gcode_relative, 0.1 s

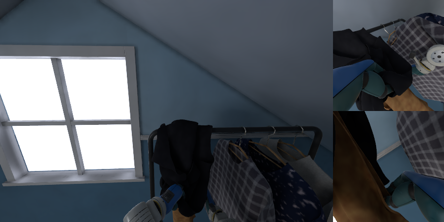R 621 -163 1125, 55 79 -26, 82 -57 1, 0, tips 15 37 125, 22 51 126, 5 51 127. L 503 -82 1219, 40 -35 -85, -63 56 -53, 2, tips 16 -41 123, 22 -57 127, 4 -60 123. Base. Head -3 14. Camera 144 -5 1705, 97 -5 -25, -5 -100 0

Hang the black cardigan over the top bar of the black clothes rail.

T1 G91 G1 X0.2 Y0.2 Z-6.7
T2 G91 G1 X0.0 Y0.0 Z0.0 A0.0 B0.0 C0.0 S0.0
